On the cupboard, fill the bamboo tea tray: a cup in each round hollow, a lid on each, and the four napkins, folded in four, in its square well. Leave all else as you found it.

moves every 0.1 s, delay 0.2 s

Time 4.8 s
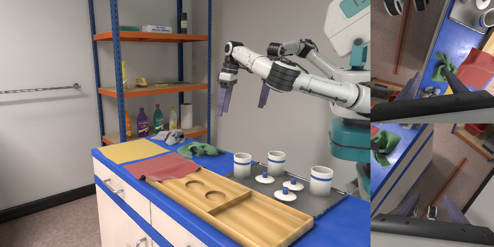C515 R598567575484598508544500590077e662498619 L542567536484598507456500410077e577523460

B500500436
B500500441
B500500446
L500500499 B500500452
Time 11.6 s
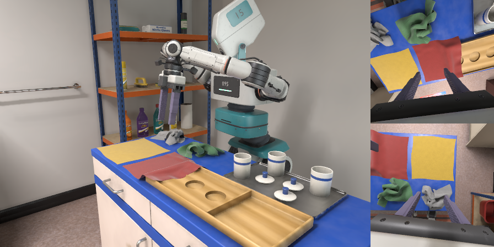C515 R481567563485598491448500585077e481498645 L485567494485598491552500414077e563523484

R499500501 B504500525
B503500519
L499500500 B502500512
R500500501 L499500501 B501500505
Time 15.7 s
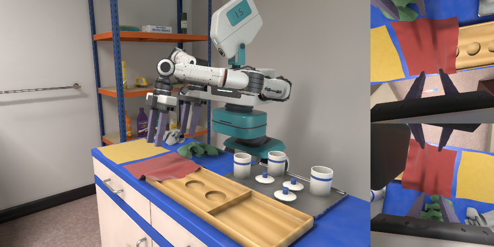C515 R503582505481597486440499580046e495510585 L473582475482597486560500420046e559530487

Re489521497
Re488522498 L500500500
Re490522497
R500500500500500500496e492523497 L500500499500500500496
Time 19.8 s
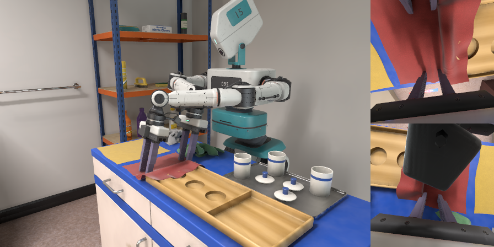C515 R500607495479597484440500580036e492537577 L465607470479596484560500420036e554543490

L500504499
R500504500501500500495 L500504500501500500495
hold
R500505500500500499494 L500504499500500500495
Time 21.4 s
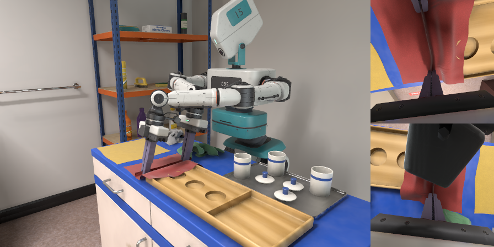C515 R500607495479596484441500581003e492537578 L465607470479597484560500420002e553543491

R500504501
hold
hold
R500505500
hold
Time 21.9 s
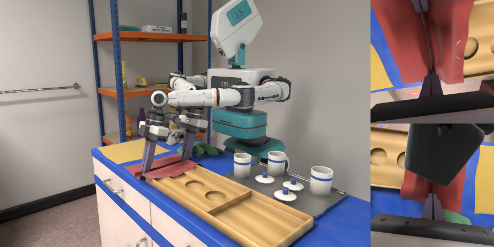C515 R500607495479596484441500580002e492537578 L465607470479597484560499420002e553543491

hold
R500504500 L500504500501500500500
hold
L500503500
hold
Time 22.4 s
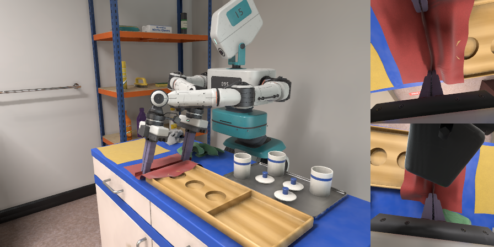C515 R500607495479596484441500581002e492537578 L465607470479597484560500420002e553543491

hold
R500505500 L500504500
hold
R500504500
hold
hold
R500505500
hold
L500503500
R500504500
L500504500
hold
hold
R500505500
hold
hold
R500504500
hold
hold
R500505500
hold
R500504500
hold
hold
R500505500
L500503500
hold
R500504500 L500504500
hold
hold
hold
R500505500
hold
hold
R500504500
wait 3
R500505500
L500503500
hold
hold
R500498500 L501497499
R501491500501499499500 L501490499
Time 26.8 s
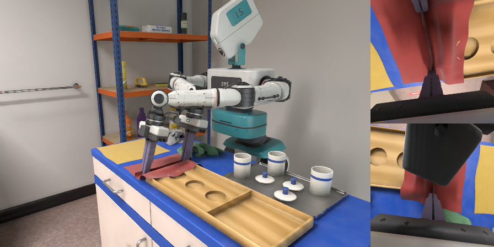C515 R500607495479596484441500581002e492537578 L465607470479597485560500420002e553543490

R501485500 L500484499
R501483500 L501483500
R501484499 L501485499
R502485498 L501485498
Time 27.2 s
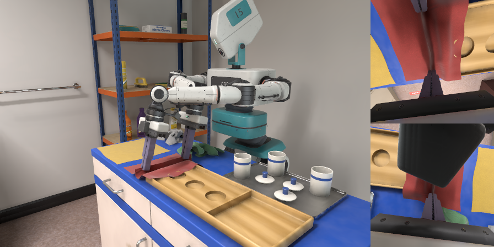C515 R500603495480597485440500580002e492535578 L465602469479597485560500420002e553541490

R501485498 L501484498
R501485499 L502485498
R501486499499500499500 L501485499499500500500
R501486498498500499500 L502486498498500499500
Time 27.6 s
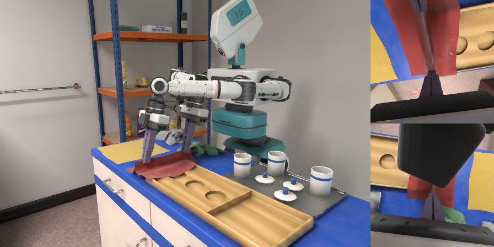C515 R501596495480597485440500580002e494532577 L466596469479597485560500420002e553537491

R501486498498500499500 L502486498498500499500
R502486498498500499500 L502486497498500500500
R502486497497500498500 L502486497498500500500
R503486496497500498500 L502486497498500499500
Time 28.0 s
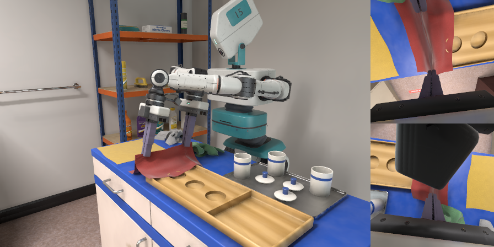C515 R501590494481597482440503580002e494529578 L466589468480596482560498420002e553534491

R503486496498500499500 L502486497498500499500
R503486497498500499500 L503487496498500500500
R503487496497500499500 L503487496498500500500
R502488496497500498500 L502487496498500500500
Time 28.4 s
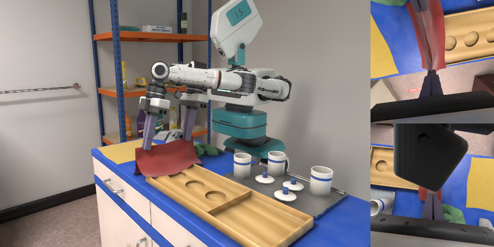C515 R502583492483596479440507580002e494526579 L467583467481596480560495420002e554531492

R502493498 L501492498
R500497499 L501498499
hold
R500500500
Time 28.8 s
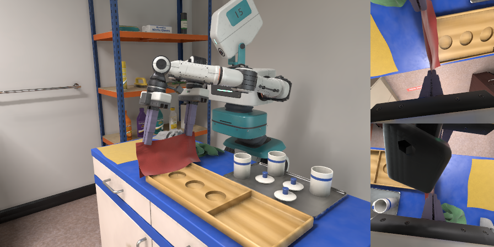C515 R503579491485596476440511579002e493524579 L468579465480595477560493420002e554528492

hold
hold
hold
hold
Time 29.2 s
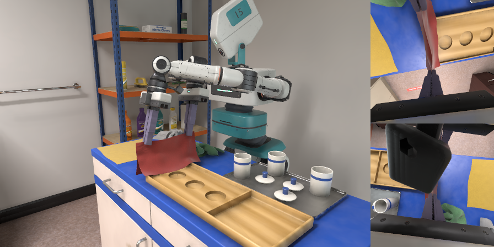C515 R503579491485596476440510579002e493524579 L468579465480595477560493420002e554528491

hold
hold
hold
hold
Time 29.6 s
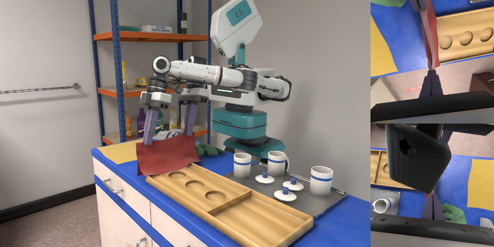C515 R503579491485596476440510579002e493524579 L468579465480595477560493420002e554528491

hold
hold
hold
hold
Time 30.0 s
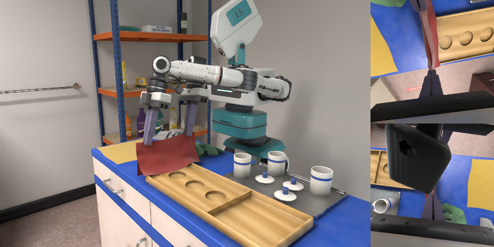C515 R503579491485596476440510579002e493524579 L468579465480595478560493420002e554528491

R499493502499500500500 L498494502499500499500
R497487504498501500500 L497488504
R497487505498501499500 L497487506499500499500
R498493504498500499500 L497492505499500499500
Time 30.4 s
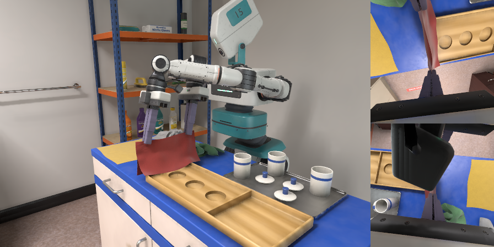C515 R503577492485596475440511579002e493524580 L468577466481595477559492420002e554528492

R497499504498500499500 L497499503
R497503504498500499500 L497503503499501500500
R497507503498500499500 L498507503
R498510502498500499500 L498510503499500500500
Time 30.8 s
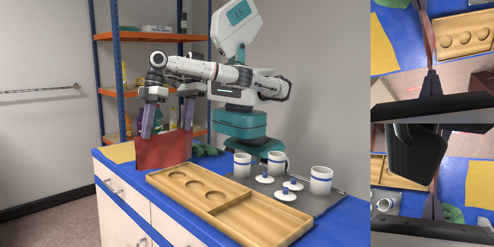C515 R502575494486595472441515580002e489522583 L466574468482595476559491420002e551526496

R498511503498500499500 L498512503
R498512503498500499500 L497513503499500500500
R497512503498500499500 L498512503
R498512504498500498500 L497511504499500501500
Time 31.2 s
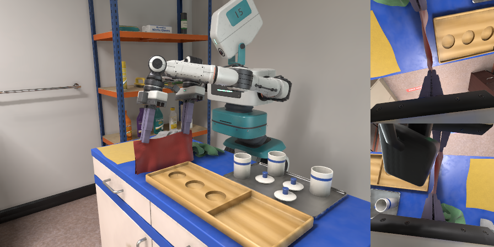C515 R501579495487594469441518579002e485524586 L465579469482595475559490420002e551528495

R497510504497500498500 L497510504
R496509504 L497509505499500501500
R496509505498500499500 L496509505
R496509506498500499500 L496509505498500500500
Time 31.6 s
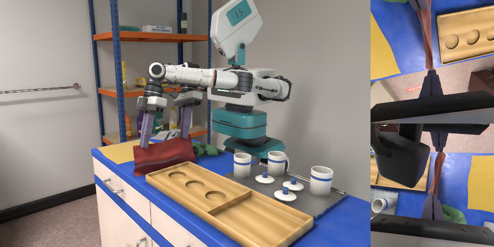C515 R499584497489593465442522578002e480527589 L464584471481594473559489420002e551530494

R495509506498500498500 L495509506
R495509507498500498500 L495509507499501501500
R495508507497500499500 L495508506499501501500
R495508507498500499500 L495508506499500501500
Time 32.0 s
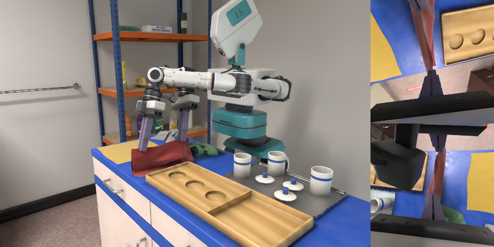C515 R497588499491592463442525578002e476530593 L462588473481594471559488420002e550532495

R495508507498500498500 L494508508499500501500
R495509507498500498500 L495509508498500501500
R495508507498500499500 L495508507
R494508507498501499500 L495508507499500500500
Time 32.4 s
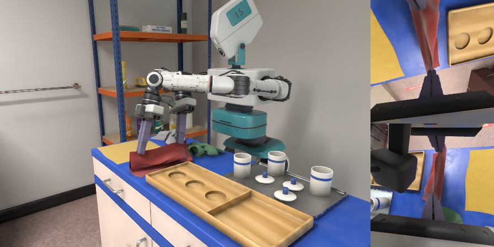C515 R495591502492591459443529577002e471532598 L460591476479593470559487420002e549533496

R494508507498501499500 L495508507499500501500
R495508508498500498500 L495508507499500501500
R495507507498500498500 L495507507499500501500
R495507507498500499500 L495507507498501500500
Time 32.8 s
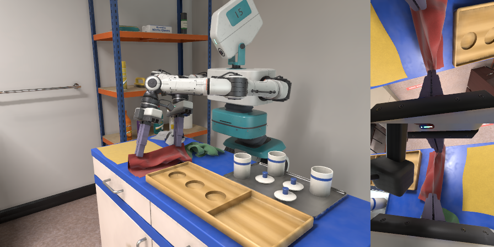C515 R493594505493590457444532576002e468535603 L458595479478592468559486420002e548535497

R495508507498500499500 L495508507
R495508507 L495508507499500501500
R495507506499500499500 L495508507499500501500
R495507506499500499500 L495507507
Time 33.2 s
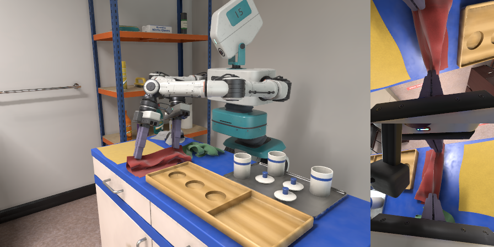C515 R491598509495589454445536575002e465538608 L456598483478591466558485420002e546537499

R495507507498500498500 L494507507498500500500
R494507507 L495507506
R495506507498499499500 L495507507499500501500
R495506507 L495507507499500501500
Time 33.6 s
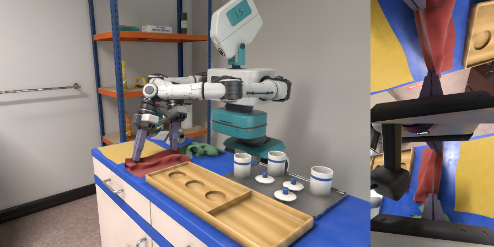C515 R488601511497588452445539574002e462541613 L453602486477590464559483421002e544538502

R494507508499500499500 L494507507
R495507507499501498500 L495506507498501500500
R497504504499500499500 L497504504
hold
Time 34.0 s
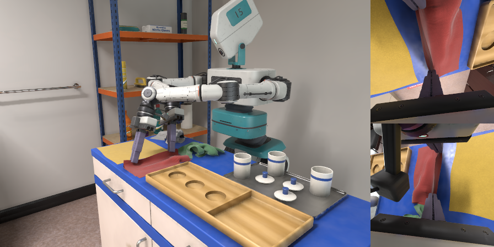C515 R486604515498587450446541573002e460543618 L451605489476590463559483421002e542540504

hold
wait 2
R500500500500500500510 L500499500500500500507
R500500500500500500507
L500500500
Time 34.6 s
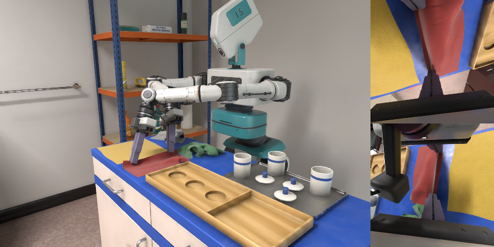C515 R485605515499586450446542573002e460544620 L450605489476589462558482421002e541541505

hold
L500500500500500500497
hold
hold
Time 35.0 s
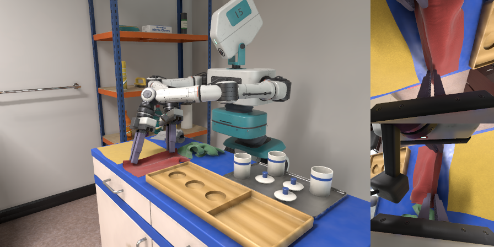C515 R485605515499586450446542573008e460544620 L450605489476589462558482421008e541540505

hold
L500500500500500500506
hold
hold
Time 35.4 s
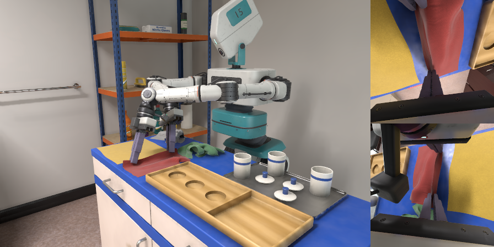C515 R485605515499586450446542573007e460544620 L450605489476589462558482421002e541540505

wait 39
R500500500500500500507 L500500500500500500508
R499500500 L500500501
R499500501500500500514 L499500501500500500516
R499500502 L499500501
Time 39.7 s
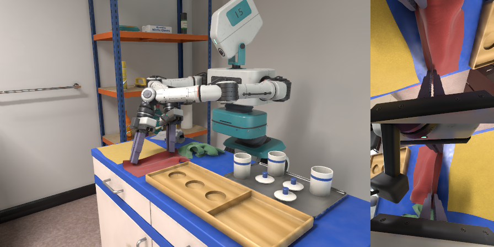C515 R485605515499586450446542573007e460544620 L450605489476589462558482421006e541540505

R499499502500500500504 L499499502500500500503
R498497504 L499497505
R497493507500500500504 L499493507500500500504
R497490510 L500490508
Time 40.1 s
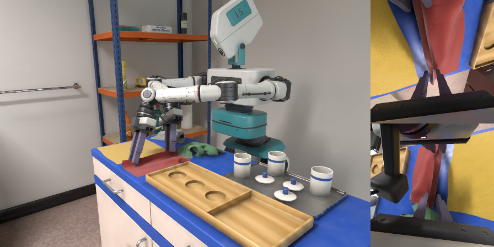C515 R485605516499586450446542573026e460544620 L450605490476589462558482421025e541540506

R497487512500500500505 L500487509500500500505
R498485512 L501485510
R499483512500500500505 L503482510500499500505
R499481513 L505479509
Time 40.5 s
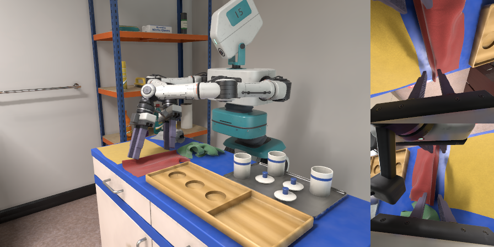C515 R484601520499586449446542573035e458542625 L450601494476589462558482421034e540538507

R500481512 L505481508
R500489507 L503489505
hold
L500500500
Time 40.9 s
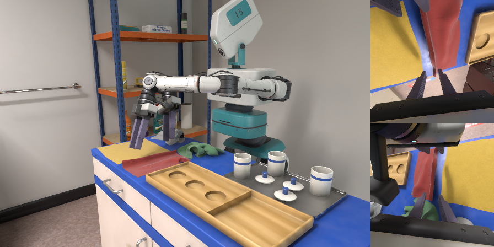C515 R483593526499586449446542573040e458538630 L452592498476589461559482421039e541533507

R500500499
hold
R500500500 L500500500500501500505
R497496506502500500500 L509495497501500500500
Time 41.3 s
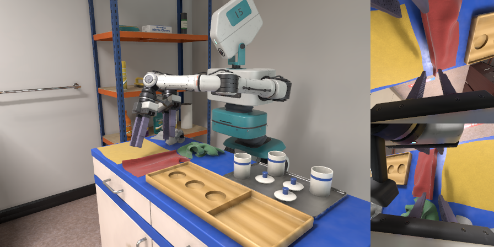C515 R483592526499586449446542573040e458538630 L452592498476589462559482421039e541533507

R492491514504500501500 L521487492503500500509
R490488517505500502500 L528483490504500500500
R490488518505499502500 L530484490504500499512
R490488518506499502500 L529485490503499499500
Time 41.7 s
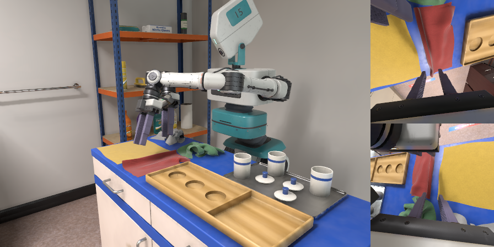C515 R481589530498588453445539574040e457536632 L458588496476590464558484420048e545531501

R490488517506499502500 L529486490503499499504
R490489516506500501500 L530486490504500499500
R490490516506500501500 L530487490504500499505
R490490515506500502500 L529489490503500499500
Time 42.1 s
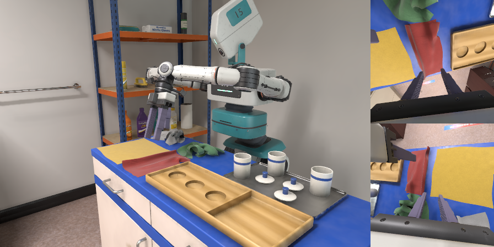C515 R477584537496592460443531576040e458532635 L471581492476592468559487420057e556527490

R490491515506499502500 L530490490503499499504
R490492514506499502500 L530492490504499499500
R490493513505500502500 L530494490504500499504
R491493512505500502500 L530496489503500499500
